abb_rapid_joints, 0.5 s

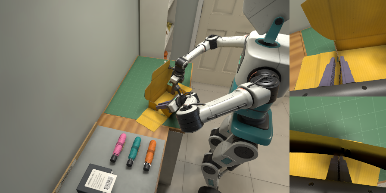R joints 71 20 -93 88 66 -79 79, 481 -66 16, 11 -2 -99, -15 -99 0, 2. L joints 74 47 -116 122 3 -64 101, 497 154 58, 75 -13 -65, -17 -99 0, 16. Torso joints 383. Base. Camera 215 923 851, 34 -67 -66, -89 -46 1
T_ROB_R: MoveAbsJ [71.2,20.5,-93.0,87.9,66.0,-78.8,79.3], vmax, fine, tool0;
T_ROB_R: g_MoveTo 2.5;
T_ROB_L: MoveAbsJ [74.3,46.6,-116.5,122.4,2.9,-64.2,100.9], vmax, fine, tool0;
T_ROB_L: g_MoveTo 16.4;
Set_torso [382.9];
Set_base [0.0,0.0,0.0];

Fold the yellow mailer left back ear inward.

T_ROB_R: MoveAbsJ [70.6,20.0,-93.4,86.7,66.2,-78.2,78.3], vmax, fine, tool0;
T_ROB_R: g_MoveTo 3.7;
T_ROB_L: MoveAbsJ [75.3,45.9,-117.6,122.2,3.1,-64.5,102.0], vmax, fine, tool0;
T_ROB_L: g_MoveTo 7.5;
Set_torso [382.0];
Set_base [0.1,0.1,0.0];
